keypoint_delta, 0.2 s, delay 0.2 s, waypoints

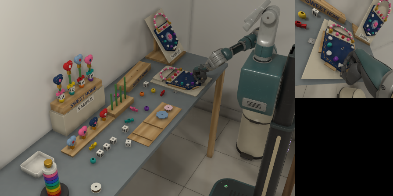R 294 1130 1779, -1 100 0, -60 -1 80, 0, tips 18 39 105, 19 55 106, 7 44 66, -10 42 58, -22 41 53. Base. Camera 1155, 0 57 82, 100 0 0

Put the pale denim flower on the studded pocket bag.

R499470499505500498499500506t500495501i499506502m500500509r500500505l501498506 B500500500
